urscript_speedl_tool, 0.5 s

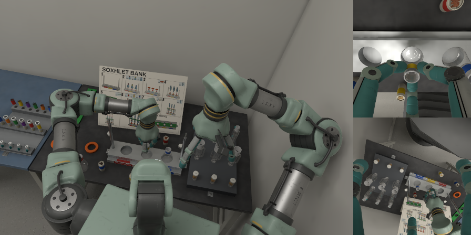R 136 577 410, 0 100 0, -95 0 31, 142, tips 0 -82 147, 71 41 147, -71 41 147. L -39 906 638, 0 100 0, 93 0 36, 20, tips 0 17 146, 16 -9 146, -16 -8 146. Base. Camera 1008, 8 74 67, 99 -10 0

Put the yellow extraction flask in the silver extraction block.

speedl(in_tool([0.000, 0.000, 0.000, 0.00, 0.00, 0.00]), a=5) # right
rq_move(0) # right
set_thumb([0.000, 0.000, 0.000]) # right
set_index([0.000, 0.000, 0.000]) # right
set_middle([0.000, 0.000, 0.000]) # right
speedl(in_tool([0.000, 0.000, -0.026, 0.00, 0.00, 0.00]), a=5) # left
rq_move(204) # left
set_thumb([0.000, 0.023, 0.006]) # left
set_index([0.028, -0.015, 0.010]) # left
set_middle([-0.025, -0.014, 0.009]) # left
set_base([0.000, 0.000, 0.000])
